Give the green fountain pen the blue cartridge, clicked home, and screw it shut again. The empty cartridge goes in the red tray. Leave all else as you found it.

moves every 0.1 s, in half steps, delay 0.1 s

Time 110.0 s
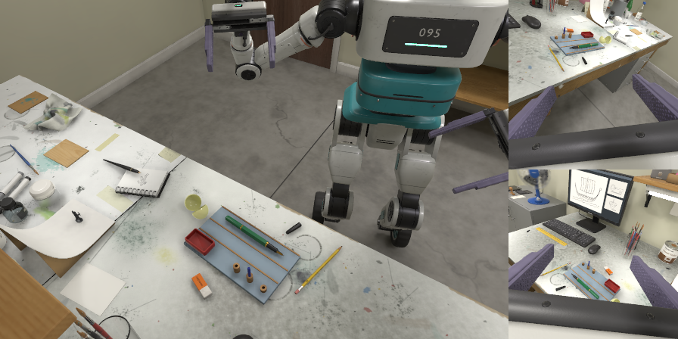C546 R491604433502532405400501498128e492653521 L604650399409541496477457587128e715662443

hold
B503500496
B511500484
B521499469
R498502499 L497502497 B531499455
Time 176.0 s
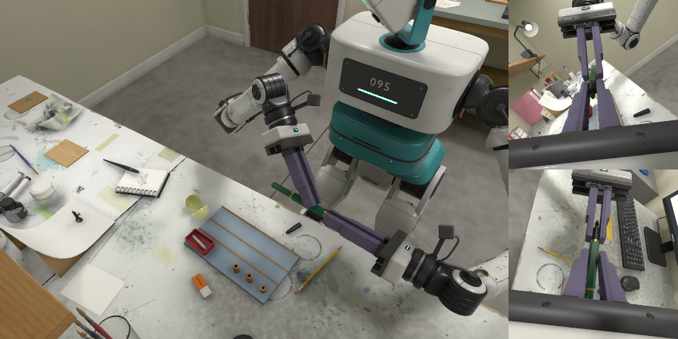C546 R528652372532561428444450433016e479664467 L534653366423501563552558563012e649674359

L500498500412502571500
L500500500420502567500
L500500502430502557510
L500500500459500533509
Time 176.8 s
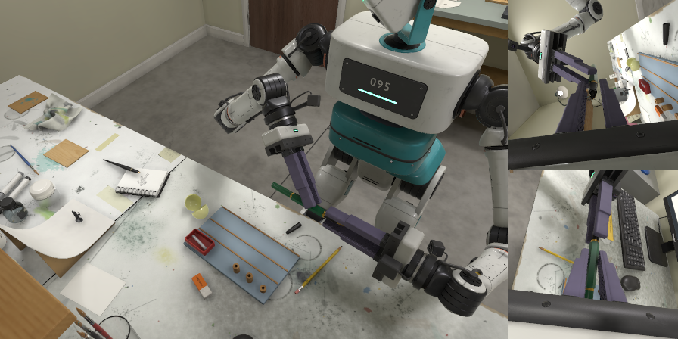C546 R528652372532561428444451433016e479664467 L534653366423501563491599489022e642681364

L500500500505500495500
L500500500533500473500
L500498502562500449500e523480483
L500500500580500435500
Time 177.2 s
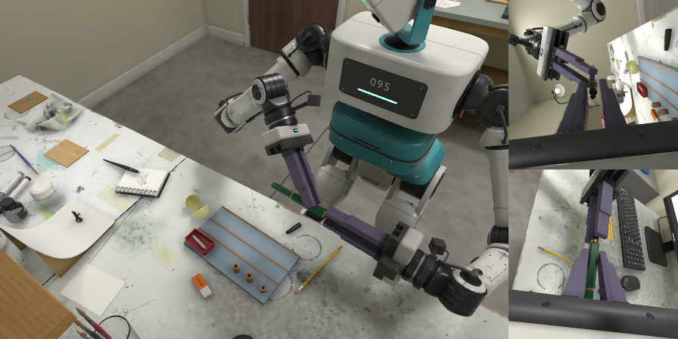C546 R528652372532561428444451433016e479664466 L534653366423500564501600500021e643681364

L500500500587498431500
L500500500590498428500
L500500500590500428500
L500502500590500428500
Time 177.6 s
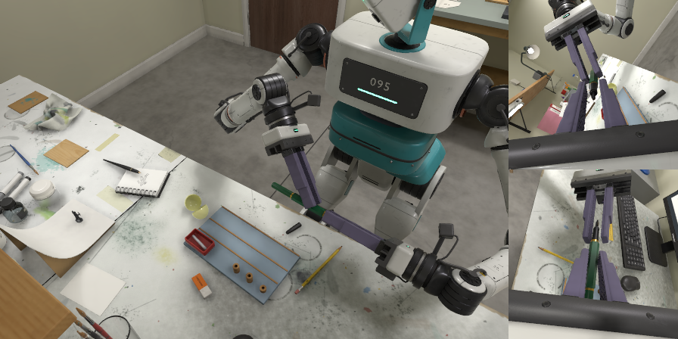C546 R528652372532561428444451433016e479664467 L534653366423501563548567557021e648675359

L500500500590498428500
L500500500590498430500
L500500500590500430500
L500500498590500428500
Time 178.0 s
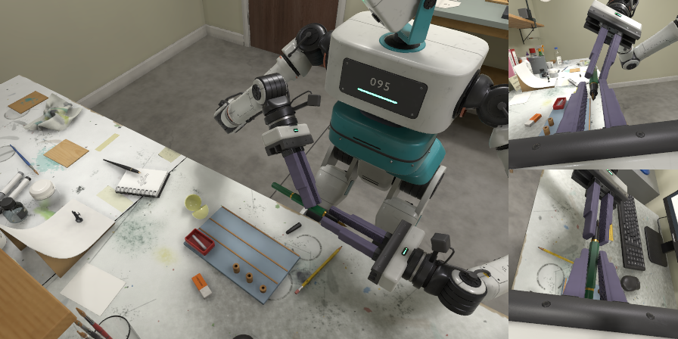C546 R528652372532561428444451433016e479664467 L534653366423501563563484576021e652668355

L500500498590498428500
L500500500590498428500
L500500500590500428500
L500500500590500430500
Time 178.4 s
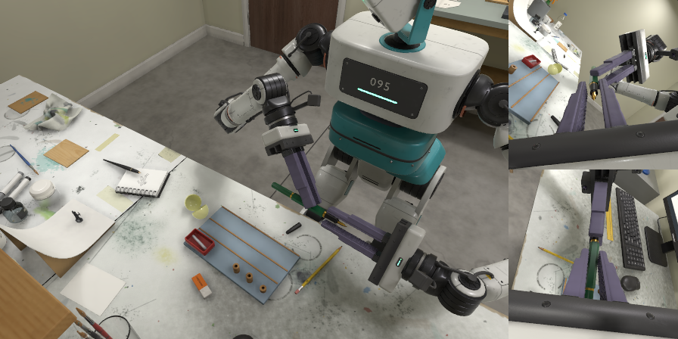C546 R528652372532561428444451433016e479664467 L534653366423501563531413538021e655661351

L502500500588498427500
L502500500588498427500e510460484
L500500500590500428500
L500500500590500428500
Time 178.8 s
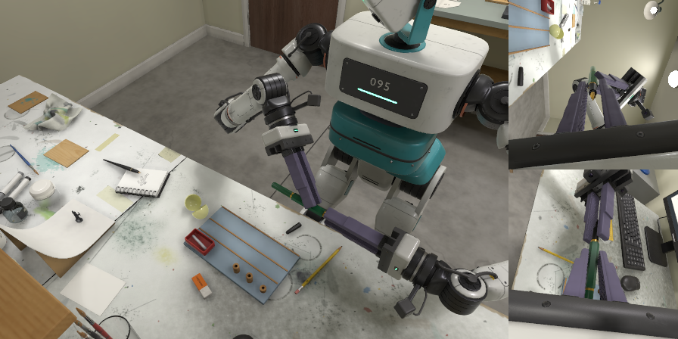C546 R528652372532561428444451433016e479664467 L534653366423501563476407472021e657654347

L500500500590500430500
L500500500590498430500
L500500500588500427500
L500500500588500427500
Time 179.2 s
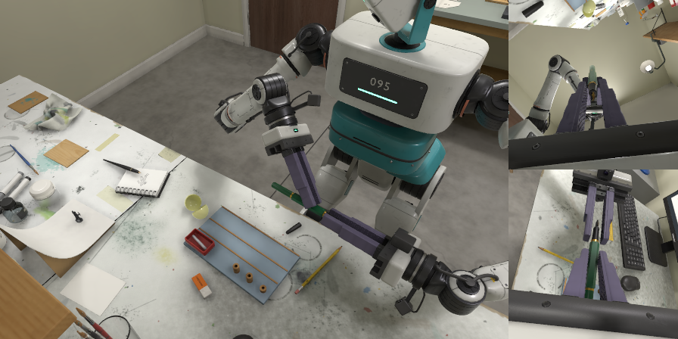C546 R528652372532561428444451433016e479664467 L534653366422500563440470426021e658648345

L500500500590500428500
L500500500590500428500
L500500500590500428500
L500500500590498428500
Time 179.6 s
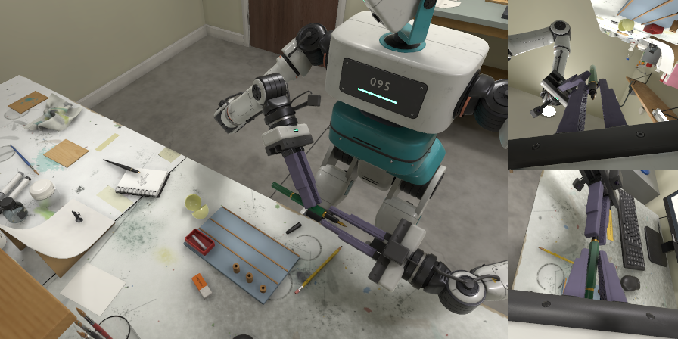C546 R528652372532561428444451433016e479664467 L534653366423501564448556436021e658642343

L500500500588498429500
L500500500580500435500
L500500500569500447479
L500500500541500467500
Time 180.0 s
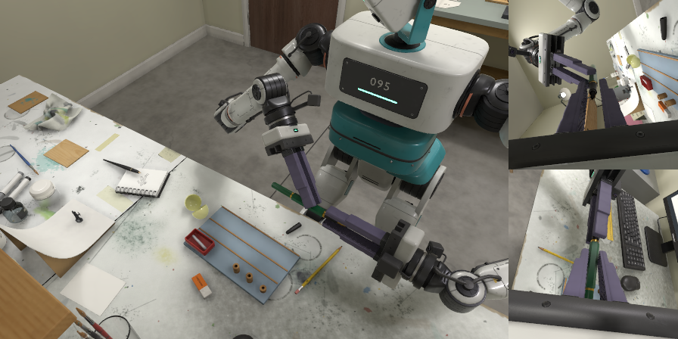C546 R528652372532561428444451433016e479664467 L534653366423501563498600496021e657636342

L500500500516500487500
hold
hold
hold
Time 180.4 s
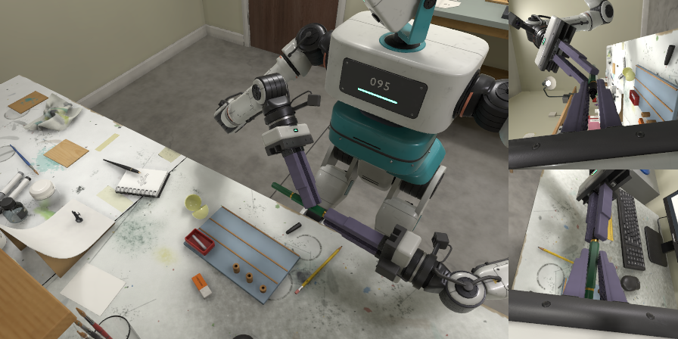C546 R528652372532561428444451433016e479664467 L534653366423501563508599509012e657636341

hold
hold
L500500500477500517500
L500500500454500536500
L500500500433502553500
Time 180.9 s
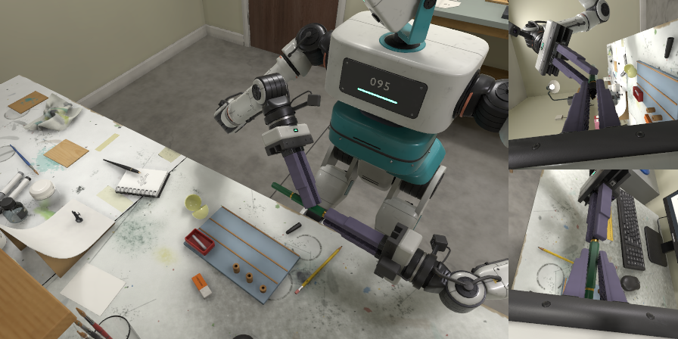C546 R528652372532561428444450433016e479664467 L534653366423501563499600497012e657636342

L500500500418502566500
L500500500412500571500
L500500500410500572500e501516504
L500500500410500572500
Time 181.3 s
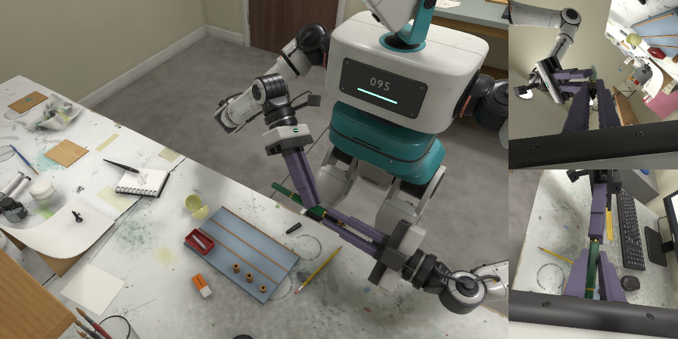C546 R528652372532561428444450433016e479664467 L534653366423500564448558437012e657642343

L500502500410500570500
L500502500410500570500
L500500500410500572500
L498500500410500572500
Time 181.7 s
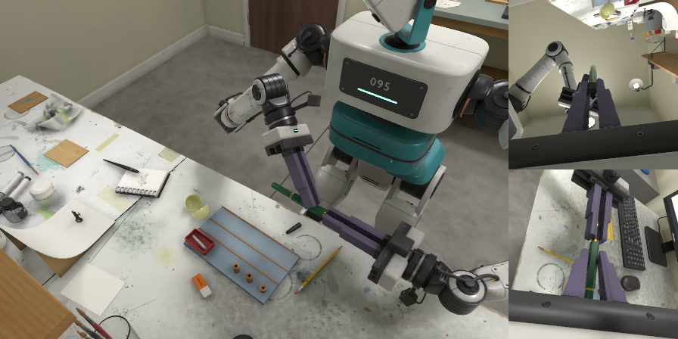C546 R528652372532561428444451433016e479664467 L534653366423501564437484424012e658645344

L499500498410498572500
L499500498412498573500
L500500498412500573500
L499500498410500572500
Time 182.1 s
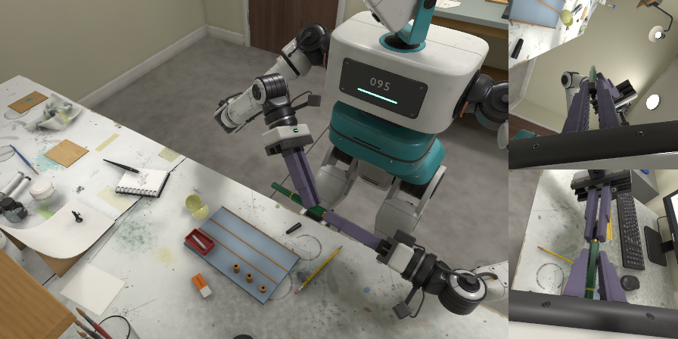C546 R528652372532561428444450433016e479664466 L534653366423501564468413462012e657652347

L499500498410500572500
L498500500412500573500
L498500500412500573500
L498500500410500572500
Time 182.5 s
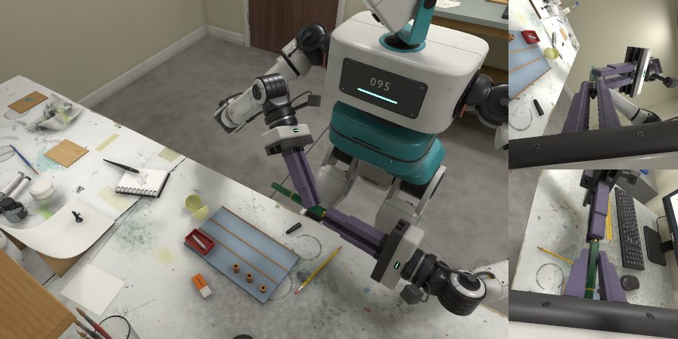C546 R528652372532561427444450434016e479664467 L534653366423501564529412536012e655661350

L499500498410500572500
L500500500412500573500e490528516
L500498500412500573500
L498498500410500572500
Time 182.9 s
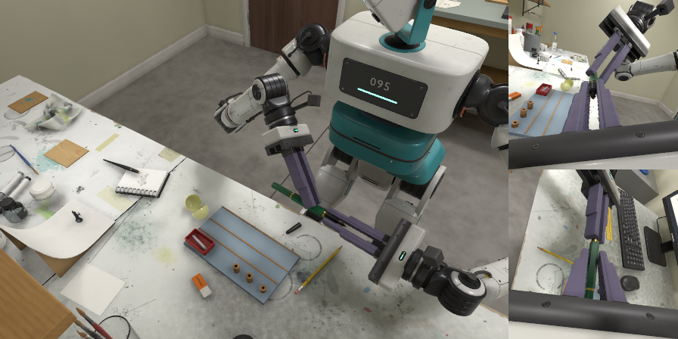C546 R528652372532561428444450433016e479664467 L534653366423501564562481576012e653668354

L498498500410500572500
L500498500410500572500
L500498500415500569500
L500500500437500552500
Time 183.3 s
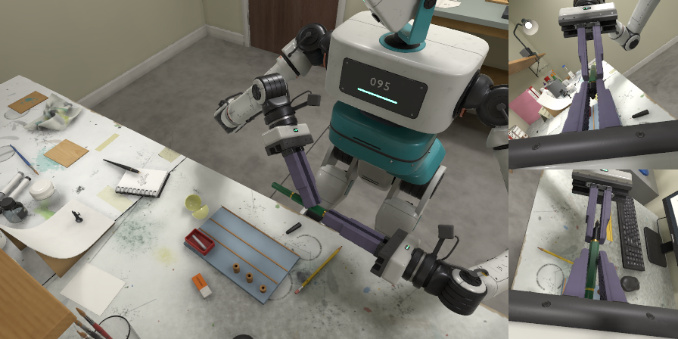C546 R528652372532561428444450433016e479664467 L534653366423501563553555564012e649673358

L498500500458500535500
L500498500458500535500
L500498500451500539500
L500498500449500541500
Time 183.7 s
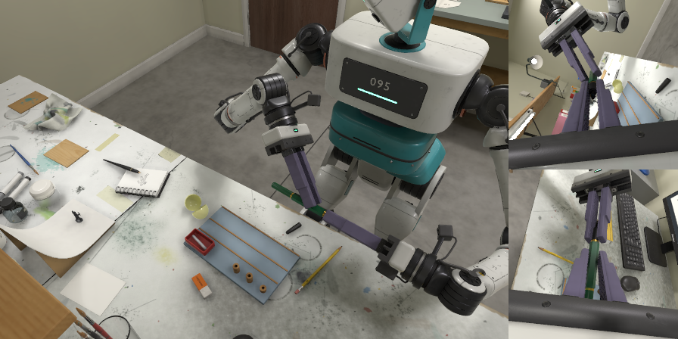C546 R528652372532561428445450433016e479664467 L534653366423501563530588536012e646677361

L500500500448502543500
L500500500446502542500
L500500500451500539500
L500500500469500525500
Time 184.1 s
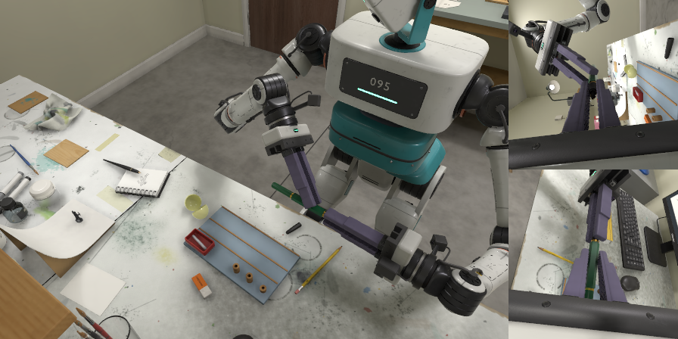C546 R528652372532561427444450434016e479664467 L534653366423501564499600498012e643680363

L500500500
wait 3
L500500500500500500510
L500500500500500500509
hold
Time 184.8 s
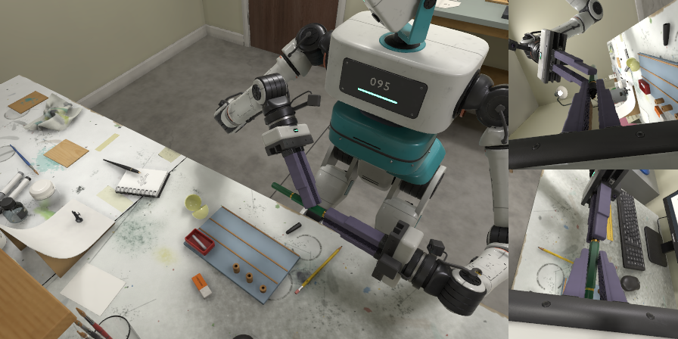C546 R528652372532561428444450433016e479664467 L534653366423501563492599489012e642681364

hold
L500500500505500497500
L500500500523500481500
L500500500547500462500
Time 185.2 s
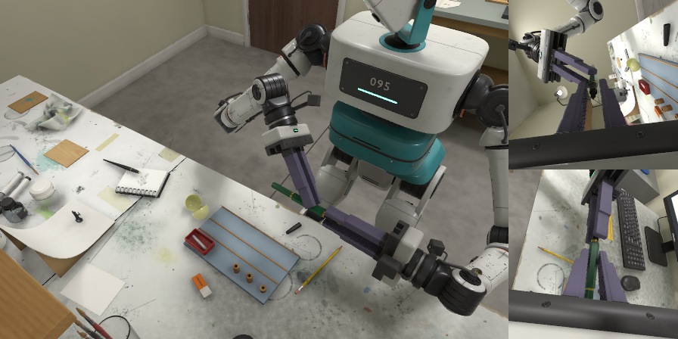C546 R528652372532561428444451433016e479664467 L534653366423501563493599490021e642681364

L500500500569500445500
L500500500584500434500
L500500500588498429500
L500500500590498428500
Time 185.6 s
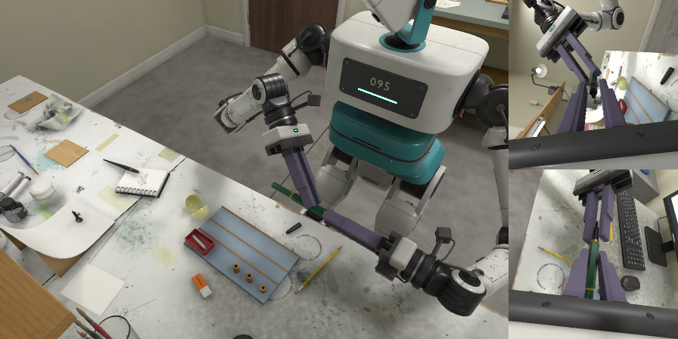C546 R528652372532561428444451433016e479664467 L534653366423500564531587538021e645678361

L502500500590500428500
L500500500590500428500e524466477
L500500500590498428500
L500500500587498431500
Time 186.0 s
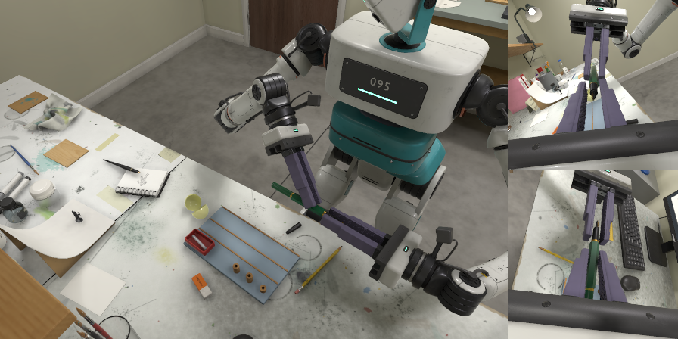C546 R528652372532561428444451433016e479664467 L534653366423501563563505577021e652669355

L500500500567500447500
L500500500544500464479
L500500500525500482500
L500500500510500494500
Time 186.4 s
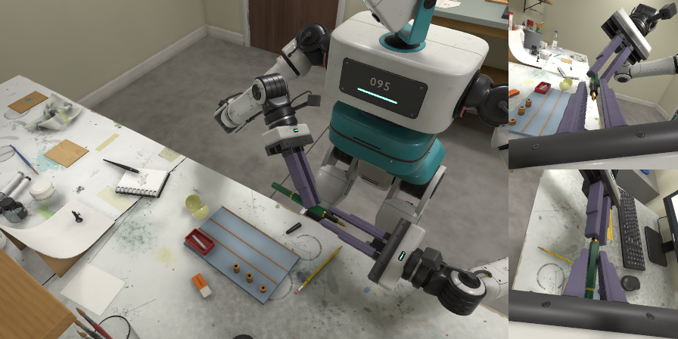C546 R528652372532561428444451433016e479664467 L534653366423501564555452568021e654665353

hold
hold
hold
hold
L500500500472500522500
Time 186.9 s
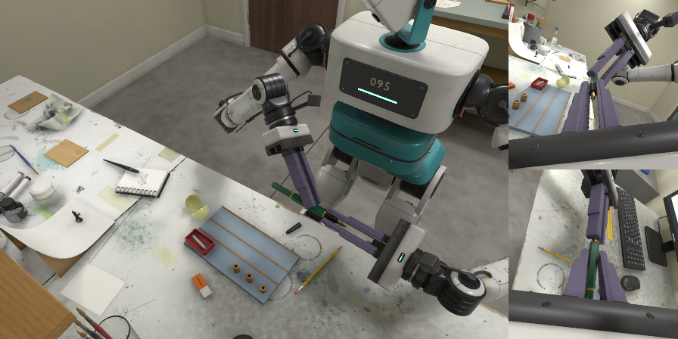C546 R528652372532561428444451433016e479664467 L534653366423500564554447566012e654665353

L500500500441500545500
L500500500425500560500
L500500500415500569500
L500500500410502572500
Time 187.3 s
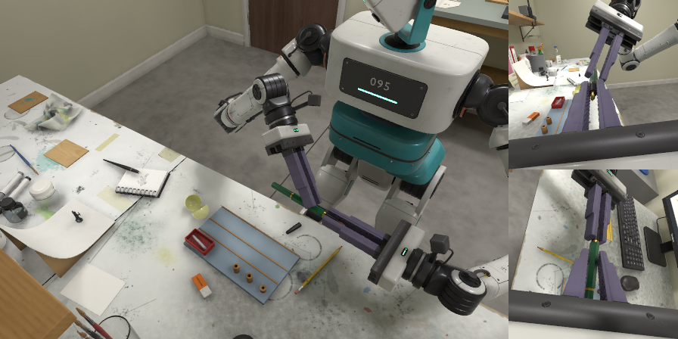C546 R528652372532561427444450434016e479664467 L534653366423501563563503577012e652669355

L500498500412502571500
L500498500425500560500
L500500500440500549500
L500500500446500544500
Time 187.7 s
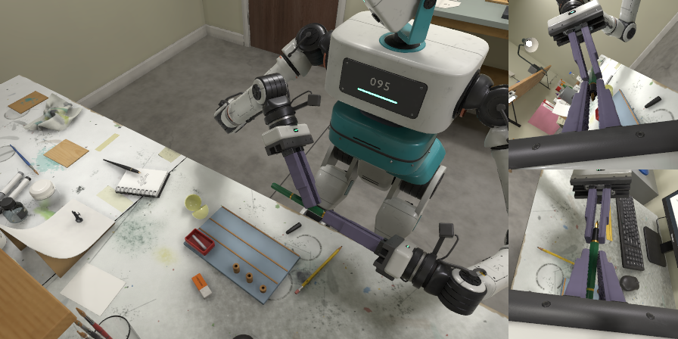C546 R528652372532561427444450434014e479664467 L534653366423501563544572553012e648676360

L499500498446500544500
L500498500446500542500e488510507
L500498500446500542500
L500498500446500544500
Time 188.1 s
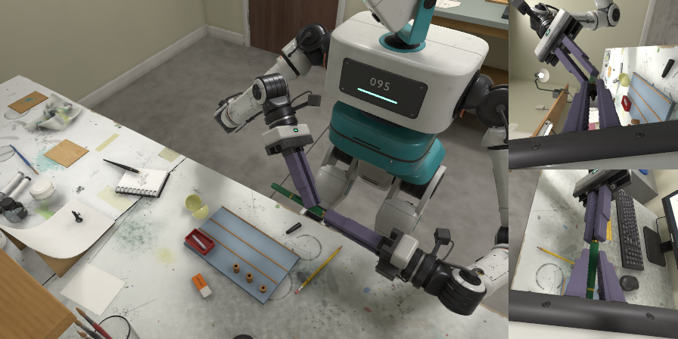C546 R528652372532561427444450434014e479664467 L534653366423501563516597517012e645679362

L498498500451500541500
L500498500471500524500
L500498500490500508500
hold
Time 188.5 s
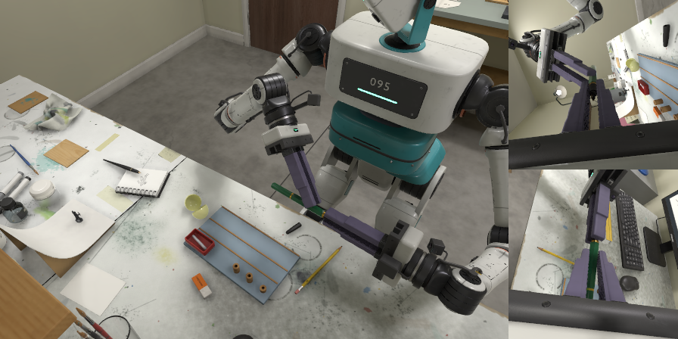C546 R528652372532561427444450434014e479664467 L534653366423501563493599489012e642681364

hold
hold
L500498500500500502514
hold
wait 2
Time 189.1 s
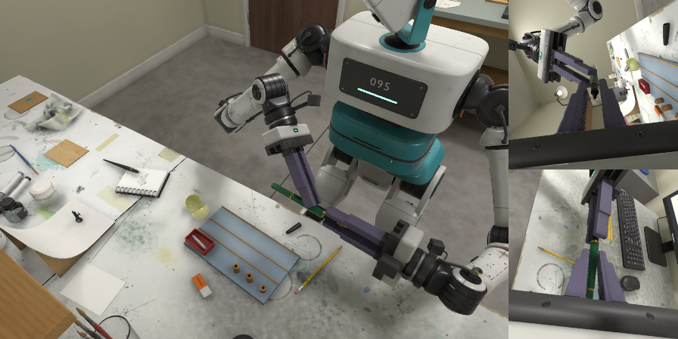C546 R528652372532561428444451433014e479664467 L534653366423501563492599488026e642681364

L503502497502500500506
L520502484
R496498501 L538500470500500500508
R482498514e498506518 L549502461
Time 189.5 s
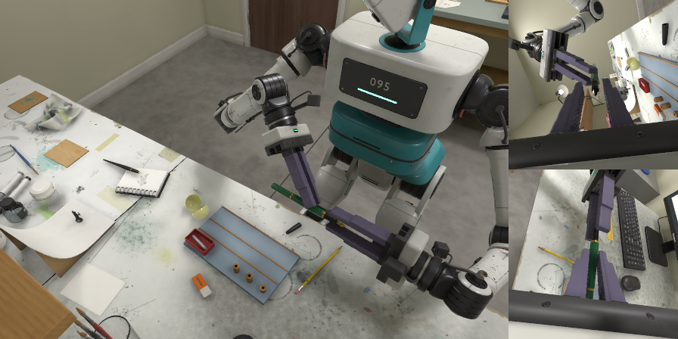C546 R528652372532561428444451433014e479664467 L537653364422500563491599489040e643681364

R464504528 L551500459500502500505
R451516531505500495500 L544500466
R444532527513500491500 L531500475
R441554514520500484500 L516500485
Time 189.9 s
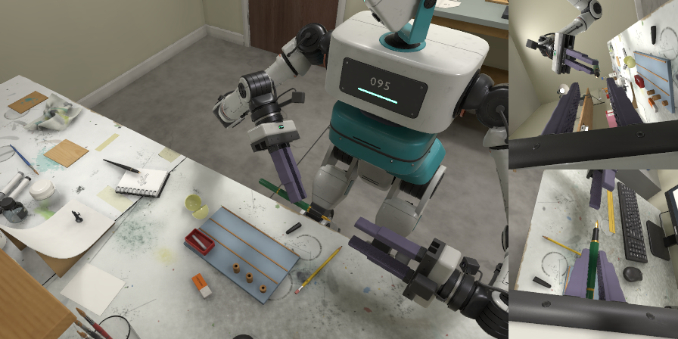C546 R519654378534562429443454432014e477665474 L547653355423500564491599489045e648678363

R443572504526500480500 L505500497
R444580501528500478500
R445580499530500479500e505508495
R447578499528500478500
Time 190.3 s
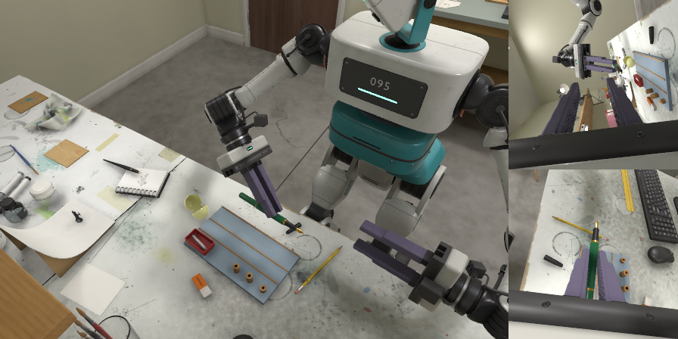C546 R506671379545569443438478425014e477666480 L548653354423500564491599489045e649678362

R451574498525500482500
R467568500517500488500
R482558500510502494500
R492544500504502499500
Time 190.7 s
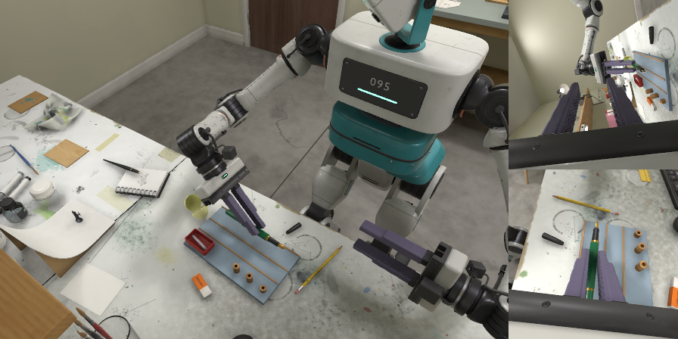C546 R498687379555570455437499422014e478667477 L548653354423500564491599489045e649678362

R498528500502500500500
R500514500
R500504500500500500510
R500502500500500500509
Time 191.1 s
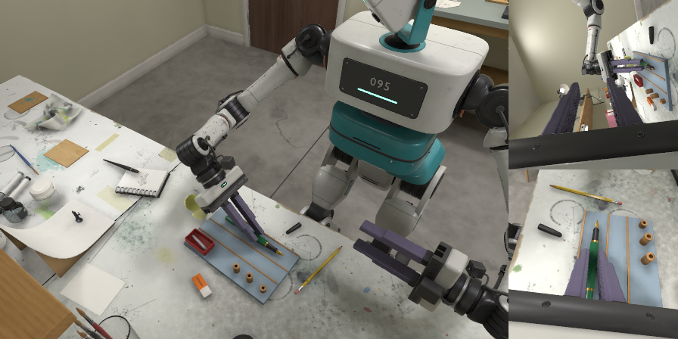C546 R497692379555571455437500423014e479669477 L548653354423500564491599489045e649678362

hold
hold
R500500500
hold
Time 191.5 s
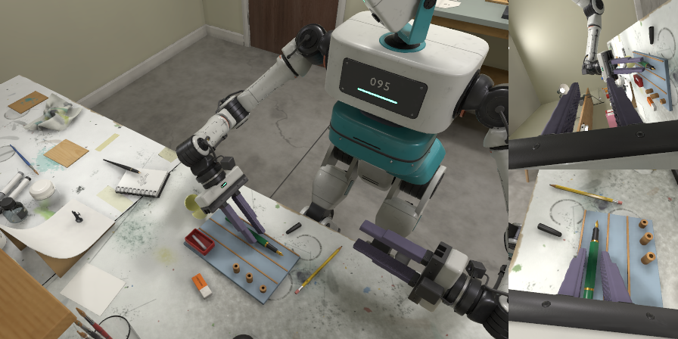C546 R497692379555571455437500423023e479669478 L548653354423500564491599489045e649678362

hold
hold
R500474502
R500450506500500500509
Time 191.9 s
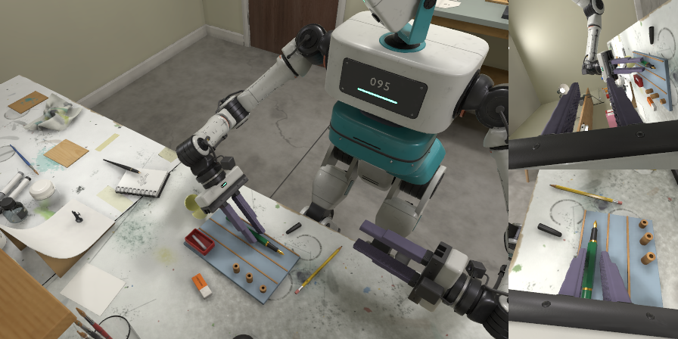C546 R497691379555571456437500423023e479669478 L548653354423500564491599489045e649678362

R506438526
R511436548500500500517e487490528
R512438559e489492536
R512446559500500498505
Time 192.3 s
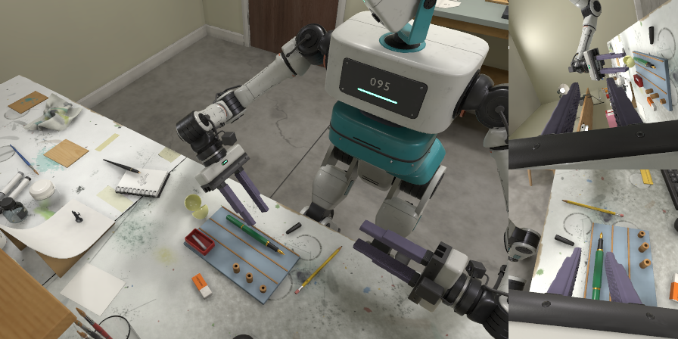C546 R499677386554571455436500423040e476666480 L548653354423500564491599489045e649678362

R511458548
R508472535
R506486518
hold
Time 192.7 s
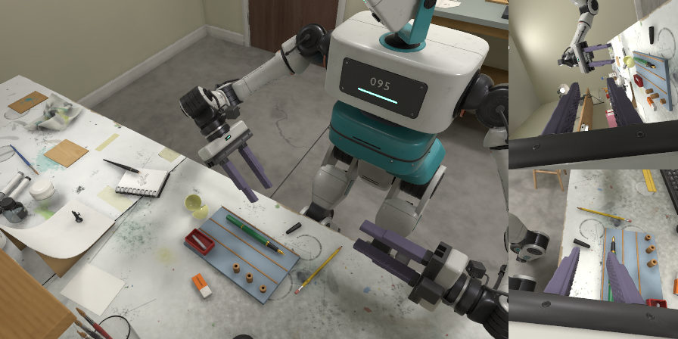C546 R501669396554571455436500423045e474663488 L548653354423500564491599489045e649678362

R500500500
hold
hold
hold
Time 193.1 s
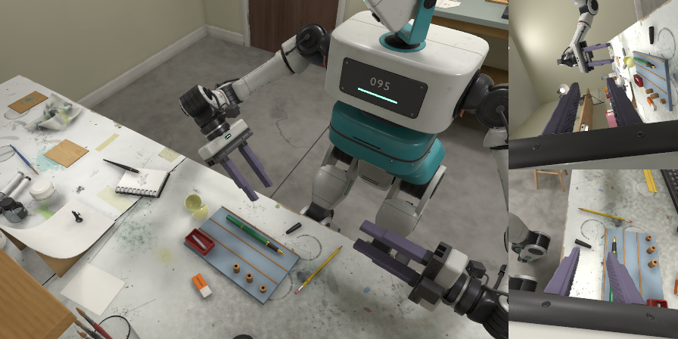C546 R501669396555571455436500423045e474663488 L548653354423500564491599489045e649678362

hold
hold
hold
hold
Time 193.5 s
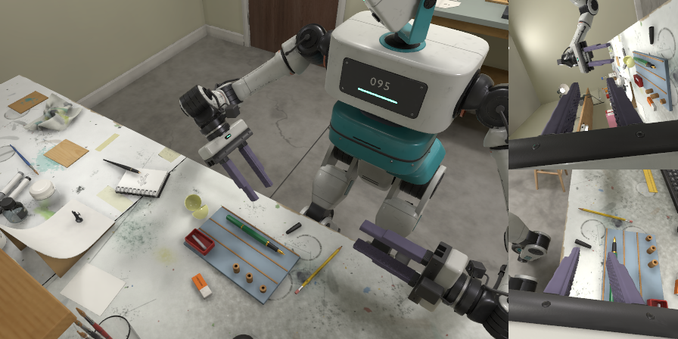C546 R501669396555571455436500423045e474663488 L548653354423500564491599489045e649678362

hold
